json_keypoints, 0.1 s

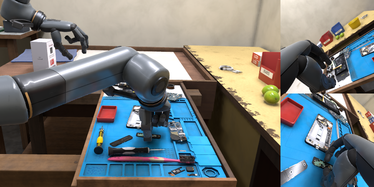R 731 -207 3, 1 0 -100, 68 74 1, 7, tips 16 27 109, 25 56 110, 6 45 63, -14 43 56. L 610 125 164, 42 -9 -91, -88 20 -43, 33, tips 16 -22 123, 26 -72 125, 6 -72 125, -13 -40 66. Camera 451 -746 353, 39 85 -36, 91 -40 3
{"right": {"points": [729.9, -207.0, 123.2, 721.6, -216.5, 3.1, 739.8, -196.7, 3.3], "thumb": [15.9, 27.1, 108.8], "index": [24.7, 55.5, 109.8], "middle": [5.6, 45.5, 62.9], "ring": [-13.6, 43.1, 55.9]}, "left": {"points": [559.9, 136.3, 272.8, 586.1, 130.6, 152.9, 633.2, 120.1, 175.5], "thumb": [16.3, -22.0, 123.2], "index": [25.8, -71.9, 124.8], "middle": [5.6, -71.8, 124.6], "ring": [-13.1, -40.3, 66.5]}}

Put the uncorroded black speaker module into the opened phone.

{"right": {"points": [730.0, -206.8, 122.4, 719.4, -218.9, 2.3, 742.2, -194.0, 2.5], "thumb": [15.9, 22.1, 108.8], "index": [25.7, 64.5, 109.8], "middle": [5.6, 44.5, 64.9], "ring": [-13.6, 42.1, 57.9]}, "left": {"points": [560.1, 136.4, 272.6, 586.2, 130.7, 152.5, 633.6, 120.1, 175.3], "thumb": [16.4, -21.7, 123.2], "index": [25.5, -72.0, 124.8], "middle": [5.6, -71.0, 124.6], "ring": [-13.3, -40.3, 66.6]}}
